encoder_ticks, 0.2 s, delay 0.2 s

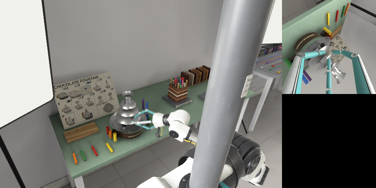R joints -3 44 -8 128 36 -43 1, 614 -252 170, 82 39 -42, 31 31 90, 29, tips 0 -21 199, 18 10 200, -18 10 200. Torso joints 391. Base. Camera -151 229 907, 70 -48 -52, -56 -83 1
2012,2553,1952,3500,2452,1564,2061,29,0,-21,199,18,10,200,-18,10,200,391,0,0,2048

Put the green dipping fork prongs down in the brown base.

2370,2477,1581,3451,2350,1209,1902,29,0,-20,200,18,11,200,-18,10,200,391,0,0,2048
